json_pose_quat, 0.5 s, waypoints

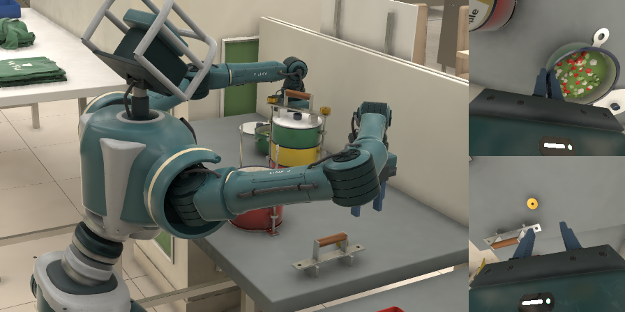R 454 -251 928, 2 -1 -100, 100 1 2, 50. L 623 317 884, 0 -1 -100, -15 99 -1, 5. Base. Camera -504 -1372 1584, 45 82 -35, 88 -48 3
{"right": {"position": [0.454, -0.251, 0.928], "rotation": [0.008, 0.702, 0.712, 0.004], "gripper": 0.050}, "left": {"position": [0.623, 0.317, 0.884], "rotation": [0.002, 0.076, -0.997, 0.004], "gripper": 0.005}, "base": [0.000, 0.000, 0.000]}

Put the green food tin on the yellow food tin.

{"right": {"rotation": [0.009, 0.702, 0.712, 0.004]}, "left": {"position": [0.593, 0.310, 0.997], "rotation": [0.000, 0.187, -0.982, 0.000], "gripper": 0.000}}
